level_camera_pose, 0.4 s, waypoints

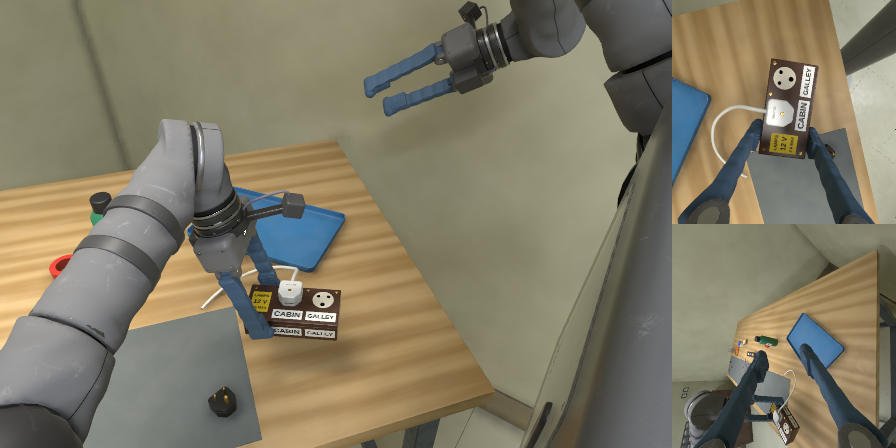R 76 337 740, -84 50 20, 53 71 46, 50. L -98 529 465, 26 97 -1, -11 2 -99, 64. Camera 624, 0 63 78, 100 0 0
R519584435416550520553571546050 L475632366526597499489502401064

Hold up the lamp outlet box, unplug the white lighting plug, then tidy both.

R513583431419556516548549573050 L477618374527596510515506401054
